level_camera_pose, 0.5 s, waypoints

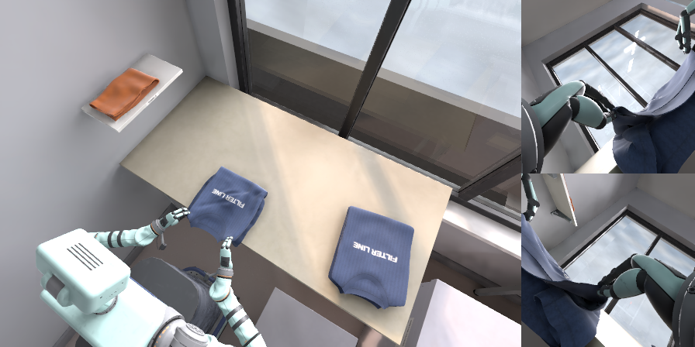R -166 1086 250, 14 48 86, 7 -88 48, 0, tips 12 31 106, 19 42 105, 3 43 106. L -357 1087 365, 74 47 48, -39 88 -26, 0, tips 12 -38 102, 17 -48 105, 3 -45 103. Base. Camera 1151, -3 89 46, 100 3 0
R459772312514548586507412548000t500500500i500500500m500500500 L411772341574547548461588474000t500500500i500500500m500500500 B500500500

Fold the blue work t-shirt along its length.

R455773307512534593504406534000t502523491i498487494m500493497 L408773338580533550472594482000t502493497i500508497 B499500500
